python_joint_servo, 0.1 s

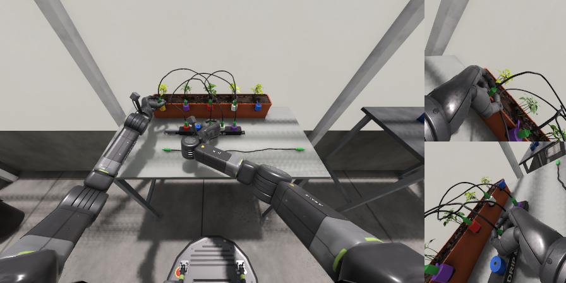R joints 56 -5 -72 62 -30 -90 172, 653 13 69, 95 16 -27, 16 -99 0, 0, tips 21 44 105, 19 51 106, 7 45 63, -10 43 56, -22 42 51. L joints 44 28 -28 75 5 -26 117, 739 252 134, 75 -63 -19, -64 -77 2, 8, tips 17 -30 106, 18 -63 108, 6 -43 74, -10 -41 65, -22 -40 59. Torso joints 265. Base. Head 0 45. Camera 106 2 532, 66 0 -75, 0 -100 0
right.servo_j([0.977, -0.088, -1.258, 1.087, -0.525, -1.572, 3.002])
right.gripper.move(0.000)
right.move_thumb(0.021, 0.044, 0.105)
right.move_index(0.019, 0.051, 0.106)
right.move_middle(0.007, 0.045, 0.063)
right.move_ring(-0.010, 0.043, 0.056)
right.move_little(-0.022, 0.042, 0.051)
left.servo_j([0.764, 0.483, -0.483, 1.312, 0.090, -0.454, 2.049])
left.gripper.move(0.008)
left.move_thumb(0.017, -0.030, 0.106)
left.move_index(0.018, -0.063, 0.108)
left.move_middle(0.006, -0.043, 0.074)
left.move_ring(-0.010, -0.041, 0.065)
left.move_little(-0.022, -0.040, 0.059)
torso.move(0.265)
base.move(0.000, 0.000, 0.000)
head.move(-0.002, 0.785)

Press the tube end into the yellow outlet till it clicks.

right.servo_j([0.974, -0.085, -1.260, 1.089, -0.526, -1.571, 3.005])
right.move_thumb(0.022, 0.067, 0.084)
right.move_index(0.025, 0.027, 0.086)
right.move_middle(0.007, 0.044, 0.063)
right.move_ring(-0.011, 0.042, 0.056)
right.move_little(-0.021, 0.041, 0.052)
left.servo_j([0.765, 0.492, -0.483, 1.329, 0.101, -0.467, 2.046])
left.move_thumb(0.017, -0.030, 0.107)
left.move_index(0.017, -0.063, 0.107)
left.move_middle(0.006, -0.044, 0.076)
left.move_ring(-0.010, -0.040, 0.065)
left.move_little(-0.021, -0.039, 0.060)
